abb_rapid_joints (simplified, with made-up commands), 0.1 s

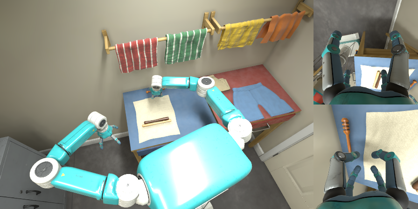R joints 82 27 -72 69 -113 81 116, 606 -104 887, 31 -7 -95, -51 83 -23, 40, tips 0 -27 122, 27 0 122, 0 27 122, -26 0 122. L joints 86 77 -82 118 -82 79 93, 405 300 939, -1 0 -100, 82 57 -1, 126, tips 0 73 123, 73 0 123, 0 -73 123, -73 0 123. Torso joints 409. Base. Camera -92 181 1868, 52 -21 -83, -44 -90 -5
T_ROB_R: MoveAbsJ [82.1,27.5,-71.8,69.0,-113.4,80.9,116.1], v10, fine, tool0;
T_ROB_R: g_MoveTo 40.4;
T_ROB_R: Set_thumb [0.0,-27.1,122.4];
T_ROB_R: Set_index [26.7,0.0,122.1];
T_ROB_R: Set_middle [0.0,26.7,122.1];
T_ROB_R: Set_ring [-26.3,0.0,122.2];
T_ROB_L: MoveAbsJ [85.9,77.3,-82.2,118.1,-81.9,79.3,92.5], v10, fine, tool0;
T_ROB_L: g_MoveTo 126.1;
T_ROB_L: Set_thumb [0.0,72.7,123.1];
T_ROB_L: Set_index [72.8,0.0,123.1];
T_ROB_L: Set_middle [0.0,-72.8,123.1];
T_ROB_L: Set_ring [-72.8,0.0,123.1];
Set_torso [408.8];
Set_base [0.0,0.0,0.0];

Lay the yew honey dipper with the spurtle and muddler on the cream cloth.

T_ROB_R: MoveAbsJ [81.7,25.8,-72.2,60.9,-114.6,76.5,110.6], v400, fine, tool0;
T_ROB_R: g_MoveTo 43.9;
T_ROB_R: Set_thumb [0.0,-28.8,123.2];
T_ROB_R: Set_index [28.4,0.0,122.9];
T_ROB_R: Set_middle [0.0,28.4,122.9];
T_ROB_R: Set_ring [-28.2,0.0,123.0];
Set_base [-0.2,0.0,0.0];
